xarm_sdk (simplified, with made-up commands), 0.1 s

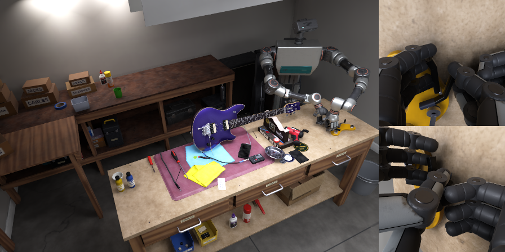R 598 213 29, 52 47 -71, -42 -59 -69, 0, tips 0 10 138, 23 12 108, 0 11 108, -23 11 108. L 633 206 31, -8 -1 -100, -85 -51 8, 24, tips 0 17 145, 23 -16 147, 0 -25 148, -23 -19 147. Base. Camera 2368 -486 1331, -78 -18 -60, -17 98 -7
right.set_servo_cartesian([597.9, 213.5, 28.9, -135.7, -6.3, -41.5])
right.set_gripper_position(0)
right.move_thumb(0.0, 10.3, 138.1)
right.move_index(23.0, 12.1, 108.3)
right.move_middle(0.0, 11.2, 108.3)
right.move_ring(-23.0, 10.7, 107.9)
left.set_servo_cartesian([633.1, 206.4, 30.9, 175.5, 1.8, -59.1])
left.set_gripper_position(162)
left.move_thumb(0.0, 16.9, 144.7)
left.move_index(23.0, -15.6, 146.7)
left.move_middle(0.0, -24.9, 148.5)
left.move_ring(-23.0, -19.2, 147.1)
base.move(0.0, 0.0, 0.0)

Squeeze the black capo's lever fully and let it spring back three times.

right.set_servo_cartesian([607.8, 213.6, 28.5, -135.5, -6.9, -41.6])
right.set_gripper_position(69)
right.move_thumb(0.0, -17.7, 151.1)
right.move_index(23.0, 11.0, 107.8)
right.move_middle(0.0, 11.0, 108.2)
right.move_ring(-23.0, 10.5, 107.7)
left.set_servo_cartesian([624.8, 204.9, 22.5, 174.1, 2.2, -58.8])
left.set_gripper_position(57)
left.move_thumb(0.0, 18.9, 145.7)
left.move_index(23.0, -15.8, 146.8)
left.move_middle(0.0, 7.1, 136.5)
left.move_ring(-23.0, -5.9, 143.5)
